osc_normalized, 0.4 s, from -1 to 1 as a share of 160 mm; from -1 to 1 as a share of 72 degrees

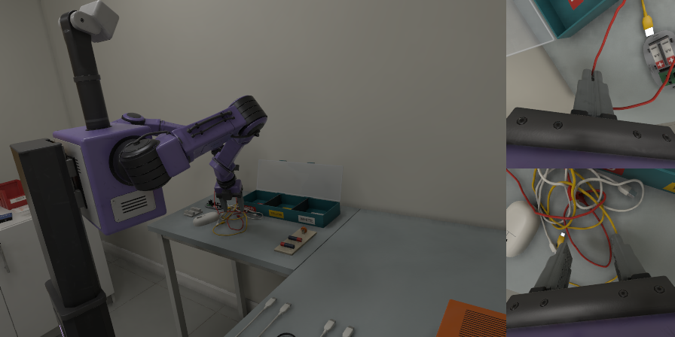R 485 46 78, 26 24 -93, 63 -77 -2, 56. L 652 265 120, 26 -21 -94, -80 49 -34, 2. Base. Camera -226 -1012 573, 59 76 -26, 76 -64 -12

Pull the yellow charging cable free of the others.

[0.117, 0.128, 0.013, -0.005, -0.009, -0.172, -0.19, 0.000, 0.000, 0.000, 0.000, 0.000, 0.000, 1.00, 0.000, 0.000, 0.000]
